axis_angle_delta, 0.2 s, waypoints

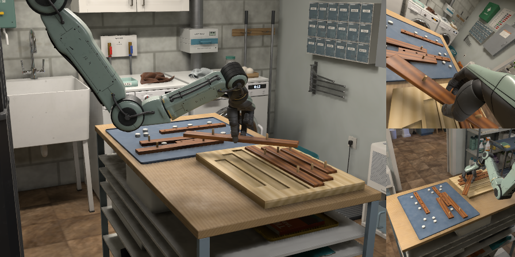R 668 -1 98, 3 2 -100, 61 79 3, 35, tips 19 29 149, 31 82 150, 8 83 149, -13 51 67. Base. Camera 27 -1492 568, 30 92 -27, 95 -31 0

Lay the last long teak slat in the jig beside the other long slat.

position: 1.3 -2.4 0.0; rotation: -0.02 -0.06 -1.00 8.5; gripper: 2.0; thumb: 0.1 1.8 -0.4; index: -0.1 -0.9 -0.2; middle: -0.1 -0.7 -0.2; ring: 0.0 0.0 0.0
base: 0.0 0.0 0.0
